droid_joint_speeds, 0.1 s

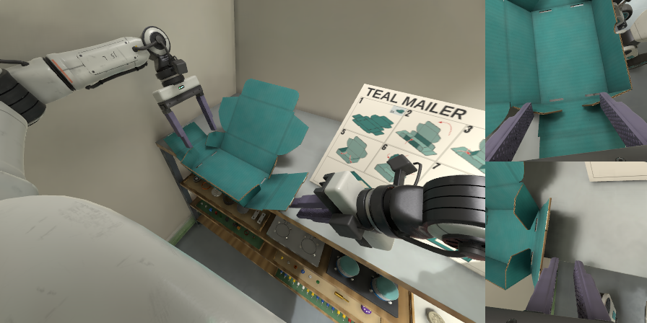R joints 82 40 -83 131 -109 64 104, 376 11 862, 23 52 -82, -12 -82 -56, 24. L joints 102 69 -95 85 -65 92 -81, 462 371 898, -2 -37 -93, -99 14 -3, 102. Torso joints 255. Base. Head 28 46. Camera 141 39 1225, 61 33 -72, 48 -88 0

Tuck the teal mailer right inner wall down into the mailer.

[0.00, -0.02, -0.01, -0.04, 0.01, 0.00, -0.02, 0.81, -0.10, -0.01, -0.02, -0.05, -0.01, -0.09, -0.07, 0.20, 0.000, 0.000, 0.000, 0.00, 0.00, 0.00]
